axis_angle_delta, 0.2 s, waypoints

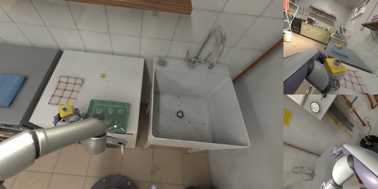R 365 -159 1157, 98 17 -13, 11 -92 -39, 106, tips 16 -12 136, 28 115 137, 6 116 138, -18 116 134. L 484 345 967, 63 55 -54, 64 -77 -3, 49, tips 19 -18 137, 25 -84 138, 5 -83 138, -14 -81 133. Camera 392 -26 1593, 46 12 -88, 37 -93 6

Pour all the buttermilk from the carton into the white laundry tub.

right position: 0.0 0.0 0.0
left position: 0.0 0.1 -2.5; rotation: -0.08 0.11 -0.99 2.8; gripper: 3.4; thumb: 0.3 -3.5 -0.9; index: -0.2 1.8 -0.3; middle: 0.0 1.2 -0.4; ring: 0.0 0.3 0.0
